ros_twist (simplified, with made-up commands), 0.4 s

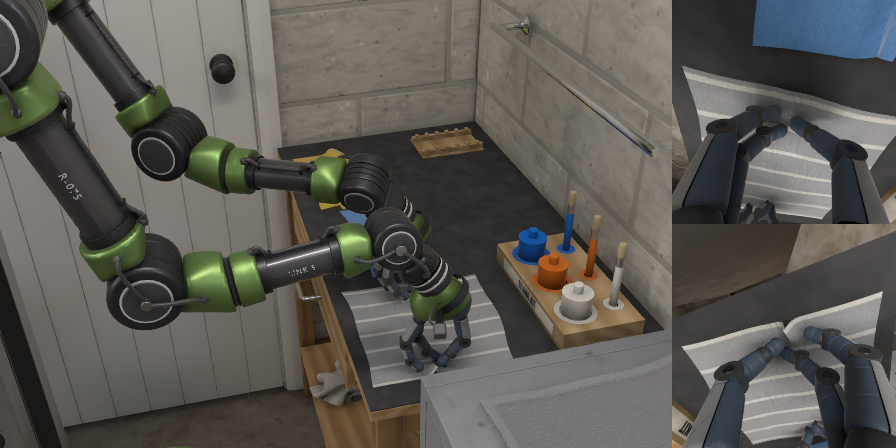R 601 -239 818, -1 0 -100, -97 25 1, 7, tips 0 -9 147, 12 30 147, -12 1 147. L 605 -49 816, -2 0 -100, 100 6 -2, 5, tips 0 15 143, 12 -11 145, -12 -3 145. Base. Camera 277 -1118 1649, 17 83 -53, 97 -22 -5

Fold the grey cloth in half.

right_twist: {linear: {x: 0.000, y: 0.001, z: 0.001}, angular: {x: 0.00, y: 0.00, z: 0.00}}
right_gripper: {position: 0.000}
right_thumb: {thumb_x: 0.000, thumb_y: 0.052, thumb_z: -0.039}
right_index: {index_x: 0.000, index_y: -0.052, index_z: -0.016}
right_middle: {middle_x: 0.000, middle_y: -0.046, middle_z: -0.029}
left_twist: {linear: {x: 0.000, y: 0.000, z: 0.000}, angular: {x: 0.00, y: 0.00, z: 0.00}}
left_gripper: {position: 0.000}
left_thumb: {thumb_x: 0.000, thumb_y: -0.009, thumb_z: -0.001}
left_index: {index_x: 0.000, index_y: 0.012, index_z: 0.000}
left_middle: {middle_x: 0.000, middle_y: 0.009, middle_z: 0.000}
cmd_vel: {linear: {x: 0.000, y: 0.000}, angular: {z: 0.000}}
